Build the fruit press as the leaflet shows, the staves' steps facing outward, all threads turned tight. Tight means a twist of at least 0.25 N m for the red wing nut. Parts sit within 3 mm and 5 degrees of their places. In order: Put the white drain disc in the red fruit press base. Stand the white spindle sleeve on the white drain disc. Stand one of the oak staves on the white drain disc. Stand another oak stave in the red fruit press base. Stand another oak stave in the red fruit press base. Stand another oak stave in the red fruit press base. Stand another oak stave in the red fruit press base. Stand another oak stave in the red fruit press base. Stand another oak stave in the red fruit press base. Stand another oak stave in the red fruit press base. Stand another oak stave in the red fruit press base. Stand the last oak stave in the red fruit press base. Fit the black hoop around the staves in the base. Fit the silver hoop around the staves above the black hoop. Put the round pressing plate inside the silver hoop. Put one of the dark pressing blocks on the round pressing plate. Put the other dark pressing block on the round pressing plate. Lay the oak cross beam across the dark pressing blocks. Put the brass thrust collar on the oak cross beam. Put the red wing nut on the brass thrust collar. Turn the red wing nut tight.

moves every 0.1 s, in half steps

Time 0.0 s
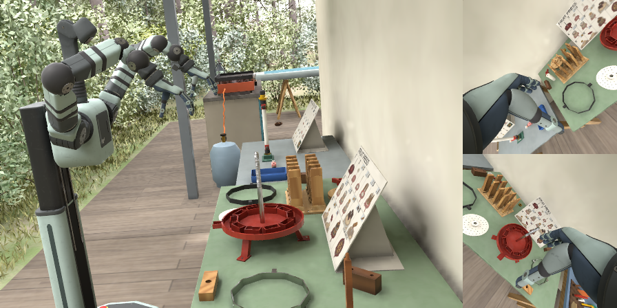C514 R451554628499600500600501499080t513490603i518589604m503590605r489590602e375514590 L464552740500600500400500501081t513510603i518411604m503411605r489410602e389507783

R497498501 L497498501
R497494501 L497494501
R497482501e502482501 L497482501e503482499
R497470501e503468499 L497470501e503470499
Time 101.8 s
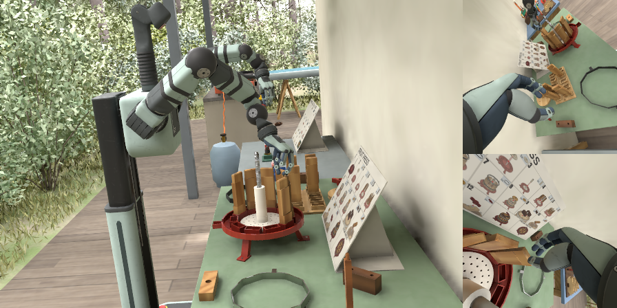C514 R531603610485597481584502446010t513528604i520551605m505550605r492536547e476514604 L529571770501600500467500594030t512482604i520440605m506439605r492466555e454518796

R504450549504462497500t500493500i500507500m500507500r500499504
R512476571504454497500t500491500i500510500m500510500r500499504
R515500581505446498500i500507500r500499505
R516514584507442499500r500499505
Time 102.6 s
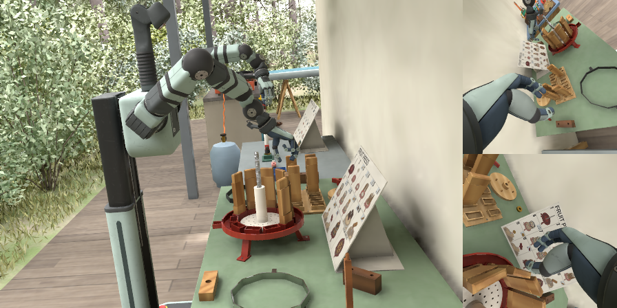C514 R537604643502599485597502525030t513518604i520560605m506561605r492534555e475514601 L529571770501600500467500594030t512482604i520440605m506439605r492466555e454518796

R512518569508440502500
R512516569508440502500
R512516569507440504500
R512518571505438503500
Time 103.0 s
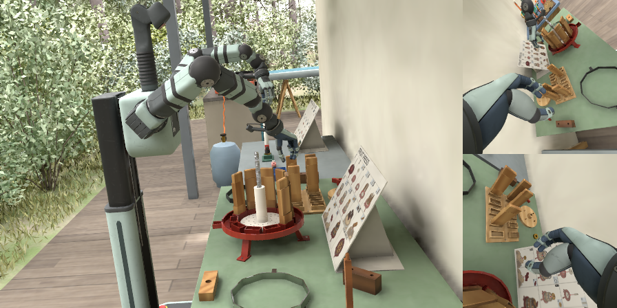C514 R540608659505600492576502565030t513518604i520560605m506561605r492534555e479520600 L529571770501600500467500594030t512482604i520440605m506439605r492466555e454518796

R513518572505438503500
R514518574506440505500
R516520580504440504500
R516522584504440504500
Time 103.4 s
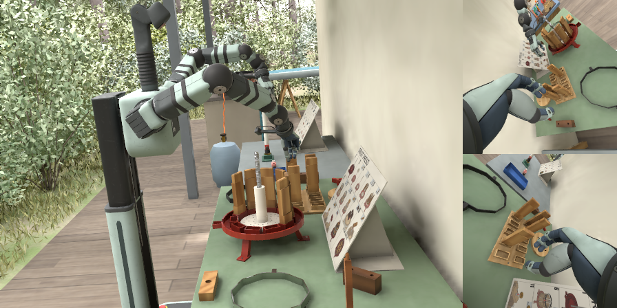C514 R544613676504600497539501592030t513518604i520560605m506561605r492534555e487527610 L529571770501600500467500594030t512482604i520440605m506439605r492466555e454518796

R517524587504444506500
R515528581502452505500
R510528565501464503500
R506528541502476501500
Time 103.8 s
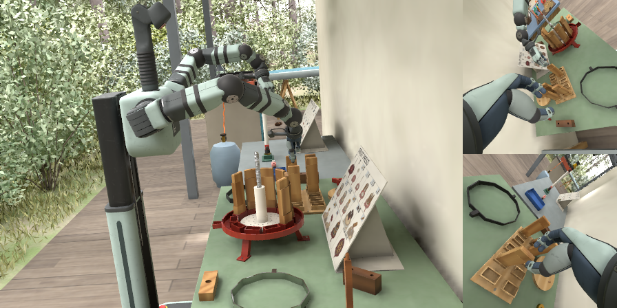C514 R547619693501600499507501600030t513518604i520560605m506561605r492534555e494538628 L529571770501600500467500594030t512482604i520440605m506439605r492466555e454518796

R502522519502488501500
R498516504
R496508498
hold
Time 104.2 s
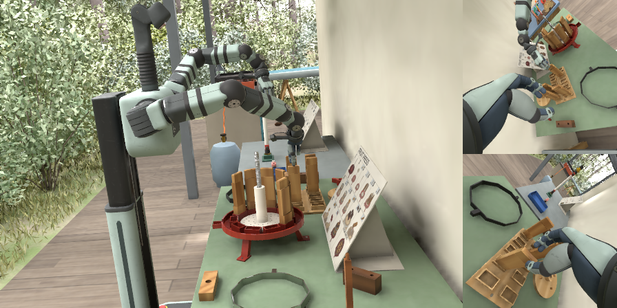C514 R547622694500600500504500600030t513518604i520560605m506561605r492534555e496542632 L529571770501600500467500594030t512482604i520440605m506439605r492466555e454518796

hold
hold
R499498497
hold
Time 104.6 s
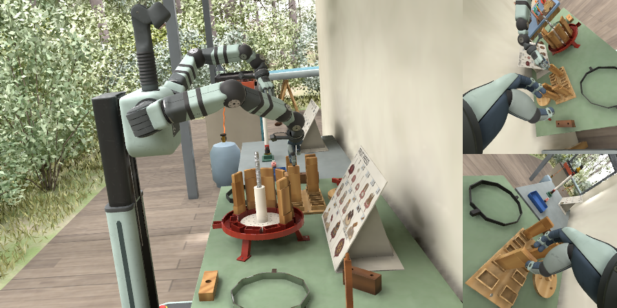C514 R547622695500600500504500600030t513518604i520560605m506561605r492534555e496542632 L529571770501600500467500594030t512482604i520440605m506439605r492466555e454518796

hold
R496498498
R496500498t500501500m500499500
R498510499t500505500i500496500m500496500
R498524499
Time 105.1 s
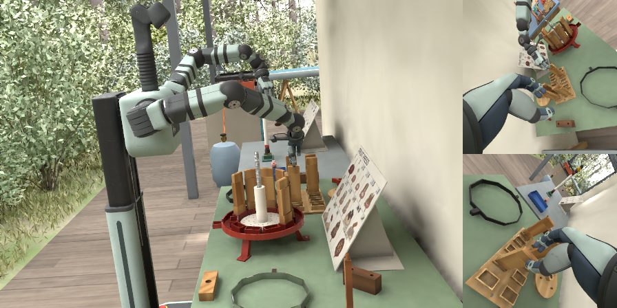C514 R547624695500600500504500600025t513521604i520558605m506559605r492534555e496543632 L529571770501600500467500594030t512482604i520440605m506439605r492466555e454518796

R496528500499500502500m500496500
R496524500t500503500i500496500m500496500
R498512499t500503500m500496500
R496504498t500503500i500496500m500496500
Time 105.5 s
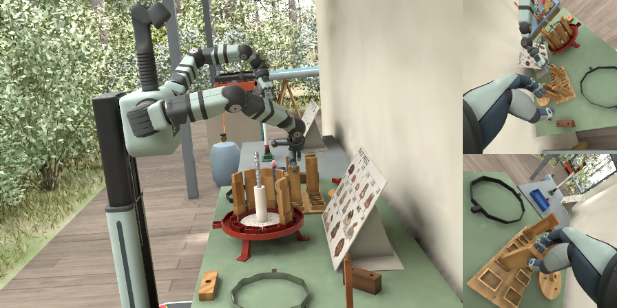C514 R547628695500600499504501600017t513525604i520554605m506554605r492534555e496546634 L529571770501600500467500594030t512482604i520440605m506439605r492466555e454518796

Rt500503500i500496500m500496500
R497498496t500503500i500496500m500496500
Rt500504500i500496500m500496500
Rt500504500i500496500m500496500
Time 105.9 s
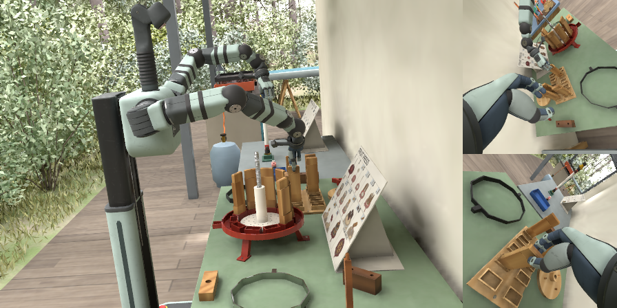C514 R547628695500600499504501600010t513527605i520550605m506550605r492534555e496546633 L529571770501600500467500594030t512482604i520440605m506439605r492466555e454518796

Rt500499500i500496500m500499500
Rt500506498i499498499m500498499
Rt501513496i499496498m499495498r500500498
Rt502518493i499494497m499493496
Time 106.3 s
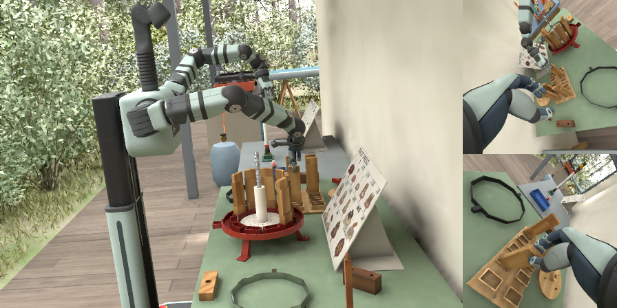C514 R547628695500600499504501600008t513528604i520549605m505549605r492534554e496546633 L529571770501600500467500594030t512482604i520440605m506439605r492466555e454518796

Rt502516494r500500497
Rt501516494i498492497m500492496
R496496498r500500498
R496480498r500500498
R496456498500502500500
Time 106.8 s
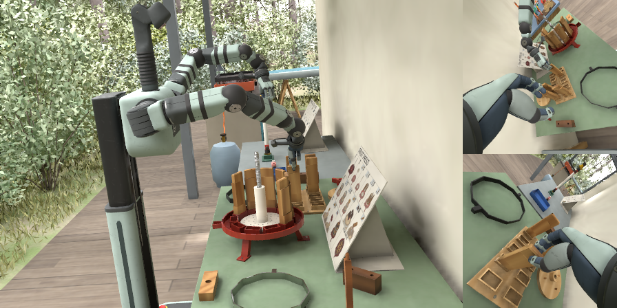C514 R547628695499600499504501600007t513529604i519549605m506549605r492534551e496545633 L529571770501600500467500594030t512482604i520440605m506439605r492466555e454518796

R497426496500508500500m499492497r500500498
R495402493498514499500e485442477
R492386480496526498500r500501498e475426465
R490384466496538498500
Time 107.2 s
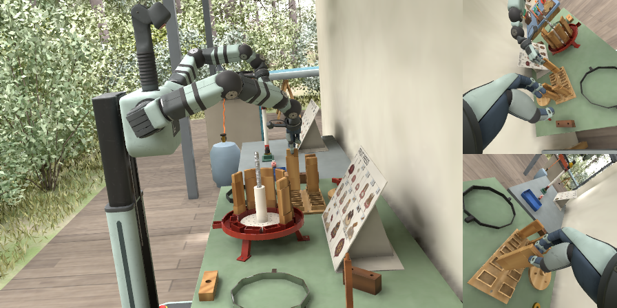C514 R547608693500600498516502599007t513529604i519549605m505549605r492534549e493532627 L529571770501600500467500594030t512482604i520440605m506439605r492466555e454518796

R488386449495548497500
R485394432494552499500
R483408418493556501500r500501499
R483420409493560501500
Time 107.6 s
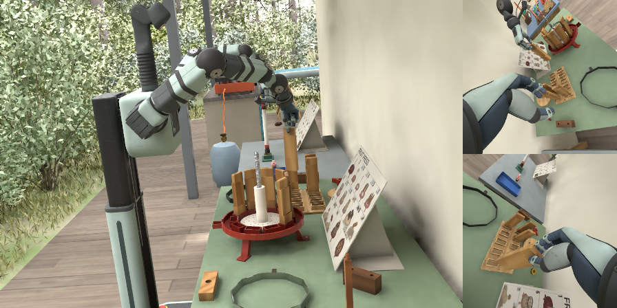C514 R545588681500600494547505588007t513529604i519549605m505549605r492535548e481514616 L529571770501600500467500594030t512482604i520440605m506439605r492466555e454518796

R483434404492562503500
R482444402492560503500e452464467
R482454402492560503500
R483460400491562504500
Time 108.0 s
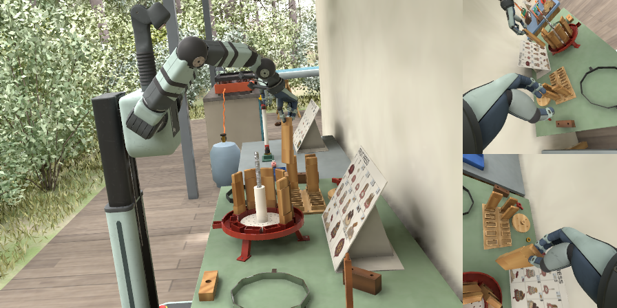C514 R541573658494599489584511553007t513529604i519549605m505549605r492536547e469505608 L529571770501600500467500594030t512482604i520440605m506439605r492466555e454518795

R483468400493562505500
R483472400495560506500
R483476400495560506500
R484476398494562508500
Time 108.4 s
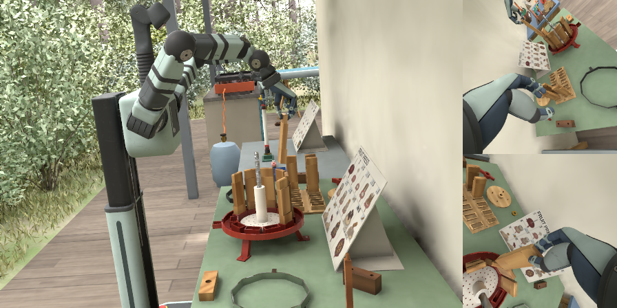C514 R538567636485598490598516509007t513529604i519549605m505549605r492536547e462500605 L529571770501600500467500594030t512482604i520440605m506439605r492466555e454518795

R483480395496562509500
R481484394496562507500e497500496
R482490393498560508500
R481498390500560509500e507502504
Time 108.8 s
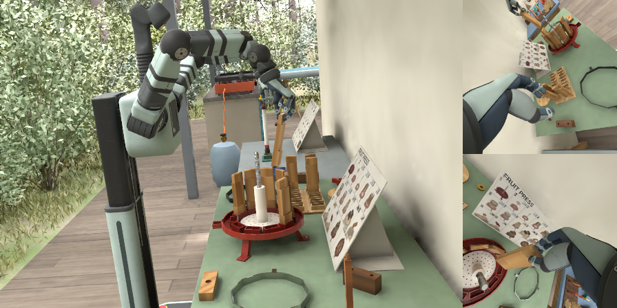C514 R534563614476597497590522463007t513529604i519549605m505549605r492536547e460500604 L529571770501600500467500594030t512482604i520440605m506439605r492466555e454518795

R480508387500562509500e508500511
R480520387500560509500e515506510
R484546402501556507500e528520498
R487572424501552507500e537528494
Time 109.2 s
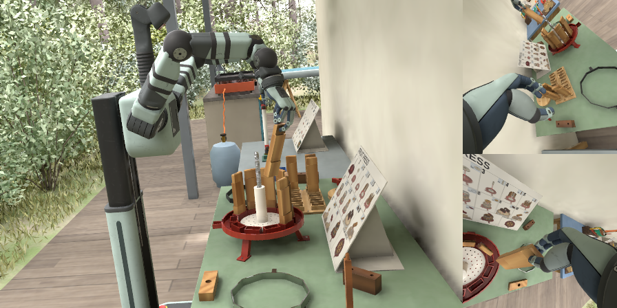C514 R531566593471595509568527431007t513529604i519549605m505549605r492536547e463501604 L529571770501600500467500594030t512482604i520440605m506439605r492466555e454518795

R492596453501550507500e547540492
R496612480502548505500e553554488
R497616496503540504500
R496606504503532504500
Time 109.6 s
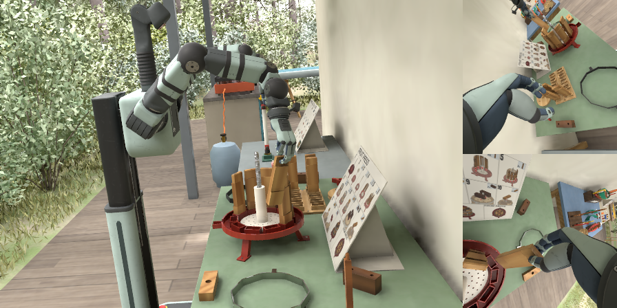C514 R530591585472594522534530411007t513529604i519549605m505549605r492536547e472511601 L529571770501600500467500594030t512482604i520440605m506439605r492466555e454518796

R493582514502520501500
R490554520500510500500
R491530518
R494516517t501515495i499493498m499491496r500501499
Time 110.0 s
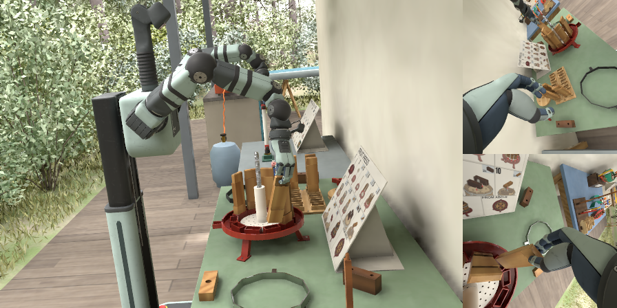C514 R529605589474593525524531408007t513529604i519549605m505549605r492536547e477518600 L529571770501600500467500594030t512482604i520440605m506439605r492466555e454518796

hold
hold
hold
hold
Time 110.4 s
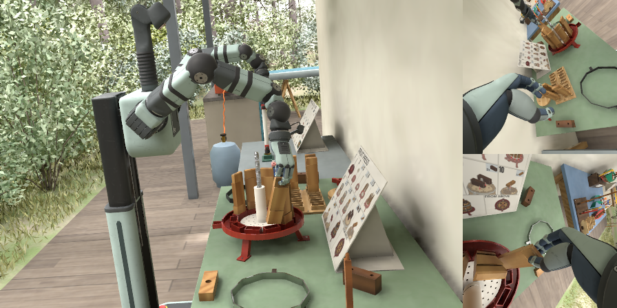C514 R529606590474593524525531408007t513529604i519549605m505548605r492537546e477518600 L529571770501600500467500594030t512482604i520440605m506439605r492466555e454518796

hold
R486502502503498499500
R478504504504496497500
R483504503502496496500
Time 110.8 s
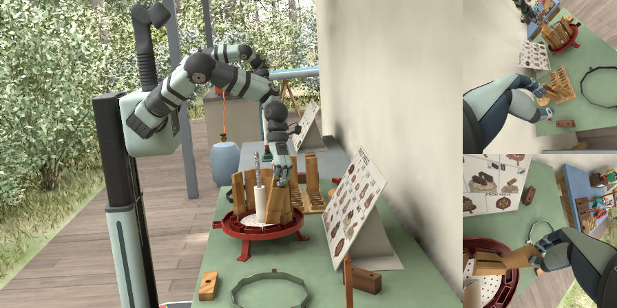C514 R526607591474593525526532409007t513529604i519549605m505548605r492537546e475517598 L529571770501600500467500594030t512482604i520440605m506439605r492466555e454518796

R491504500
R498506499
R504508497
R510506494
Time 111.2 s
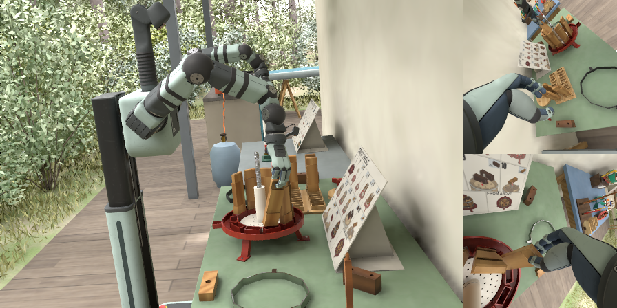C514 R526608590475593525527532409007t513529604i519549605m505548605r492537546e475518597 L529571770501600500467500594030t512482604i520440605m506439605r492466555e454518796

R514504494498500499500
R512500508488500501500
R505498525478498500500
R494496539473498495500
